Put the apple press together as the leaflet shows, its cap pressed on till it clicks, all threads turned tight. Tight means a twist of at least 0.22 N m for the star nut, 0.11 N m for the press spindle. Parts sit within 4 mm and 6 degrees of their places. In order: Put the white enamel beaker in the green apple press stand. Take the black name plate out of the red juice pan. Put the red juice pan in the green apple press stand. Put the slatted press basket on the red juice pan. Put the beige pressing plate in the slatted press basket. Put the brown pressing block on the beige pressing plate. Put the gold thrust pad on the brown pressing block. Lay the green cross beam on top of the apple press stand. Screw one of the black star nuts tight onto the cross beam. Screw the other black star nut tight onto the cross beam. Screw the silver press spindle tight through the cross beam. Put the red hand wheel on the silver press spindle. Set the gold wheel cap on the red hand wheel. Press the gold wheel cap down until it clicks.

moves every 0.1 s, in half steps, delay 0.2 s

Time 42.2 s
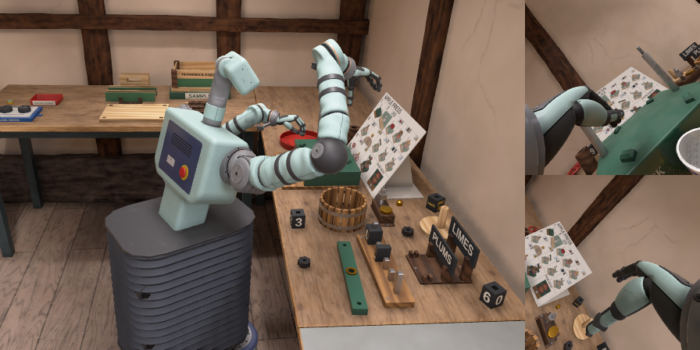C527 R578613604530594517581466547081t513490603i518589604m503590605e545627527 L544691707566570472430570510000t524455602i515462600m503460605e437715727

Lt496508504
Li496497501
hold
L498498499t496509503i496496501m500499501
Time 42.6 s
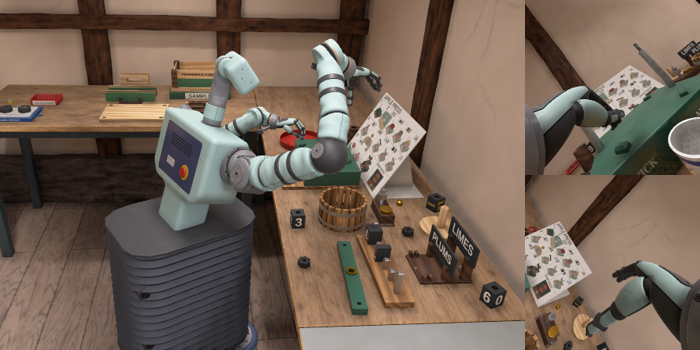C527 R577613604530594517581466547081t513490603i518589604m503590605e545627527 L544693707566570472429570510000t524456603i515462601m503460605e436716726

L499500502
L500500503i495496500m500499500
L499498502t496507502i496497501
Lt497504501i496499500
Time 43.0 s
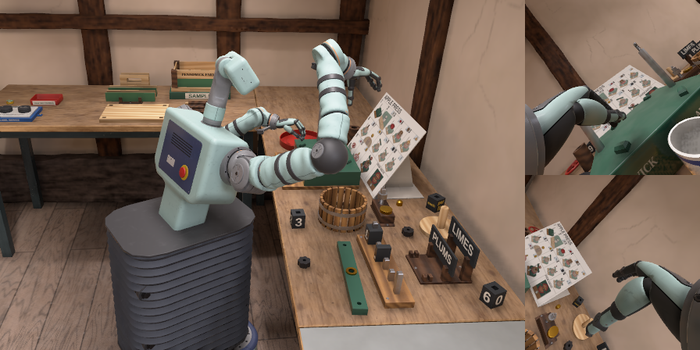C527 R577613604530594517581466547081t513490603i518589604m503590605e545627527 L544694708565570472429570510000t524460605i515460602m503459605e436716726

Lt498499499i496502499m500501499
Lt499492497i497506498m500503499
Lt500484493i500509497m501506497
Lt502477488i496517492m501508495
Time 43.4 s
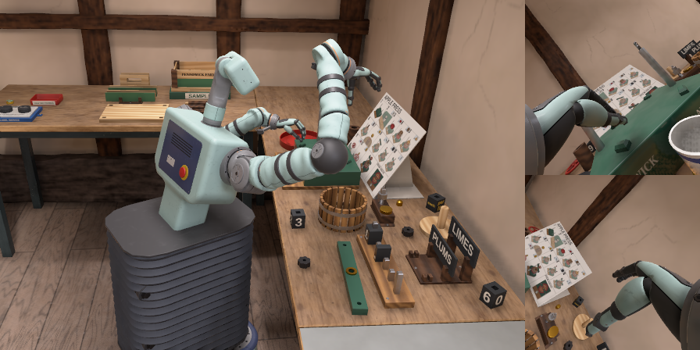C527 R577613604530594517581466547081t513490603i518589604m503590605e545627527 L544694708565570472429570510000t521465606i514457603m503459605e436716726

L497484500t501484492i498514493m500502498
L495464504t499510502i495494500m499483504
L484446518502494507500t493534505i493470502m499466505
L469438542506488515500t495539505i493458503m500467503
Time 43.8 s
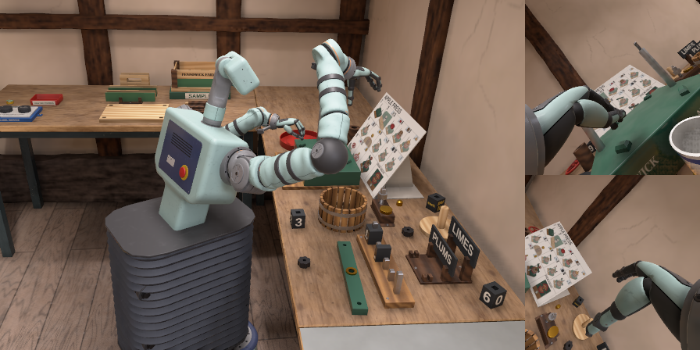C527 R577613604530594517581466547081t513490603i518589604m503590605e545627527 L544693708565570472429570510000t529457602i520462603m504465601e436716727

L455444561507484520500t493531502i496469501
L447458575507482525500t493517499i497484499m500489499e462426544
L443472580507480528500t493507498m500494499
L444482583509478529500
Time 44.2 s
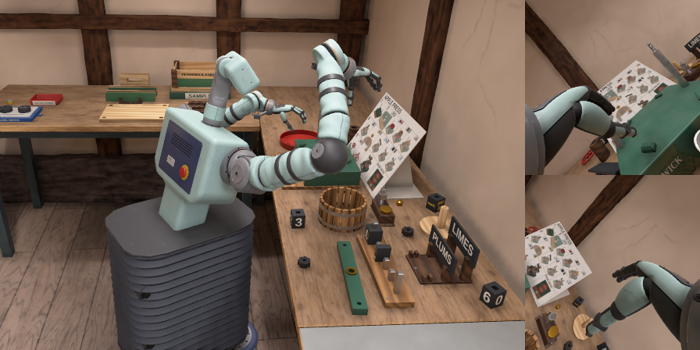C527 R577613604530594517581466547081t513490603i518589604m503590605e545627527 L536680719558579482420560506054t521494607i513427605m503428606e431699738

L444488583507478528500t497501499
L442492584506478529500m501500500e456436515
L442496584505478531500t498500500e463440510
L442496584503478530500e468442506
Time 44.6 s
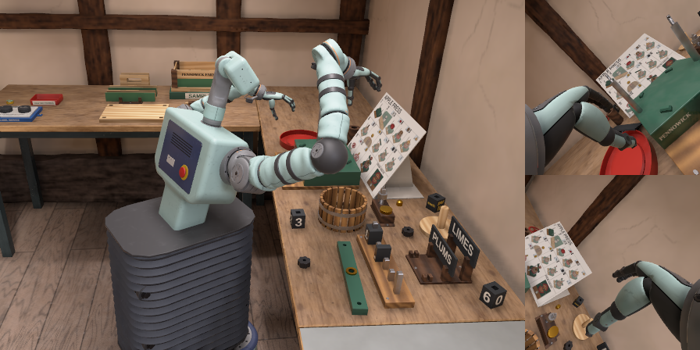C527 R577613604530594517581466547081t513490603i518589604m503590605e545627527 L523678738542590494409542494063t516498605i511423605m502423605e419683744

L444500583502480531500e475446504
L444504583500480530500e482452501
L445510581499478529500t499500500e492460501
L447518578500478527500
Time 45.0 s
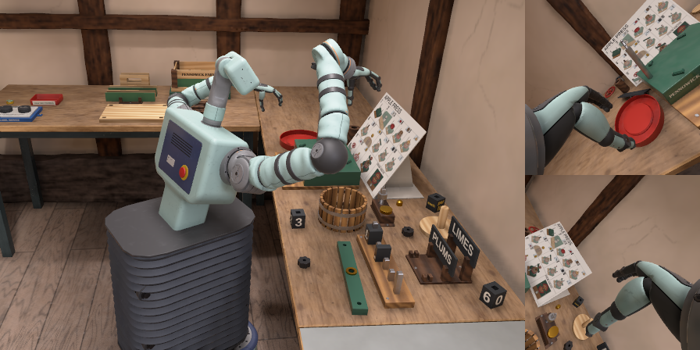C527 R577613604530594517581466547081t513490603i518589604m503590605e545627528 L511678755523597500404523482063t514498605i511423605m502423605e414674744

L459528562501484523500
L474534538499490514500
L487526518500494507500
hold
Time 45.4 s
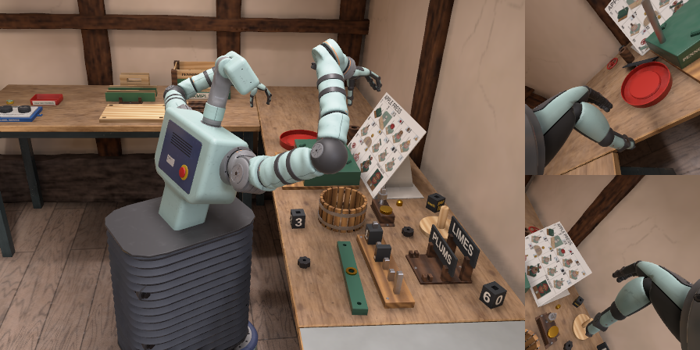C527 R577613604530594517581466547081t513490603i518589604m503590605e545627527 L500682772504600500406504467063t513498605i511423605m502423605e411667744

L498500499
hold
hold
hold
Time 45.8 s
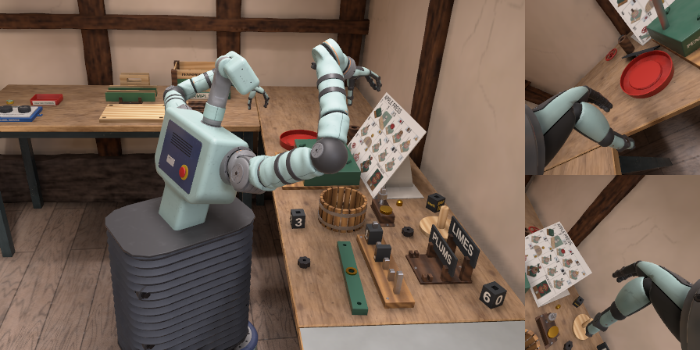C527 R577613604530594517581466547081t513490603i518589604m503590605e545627527 L498686774500600500406500465063t513498605i511423605m502423605e411668744

hold
L498496496
hold
L500496497
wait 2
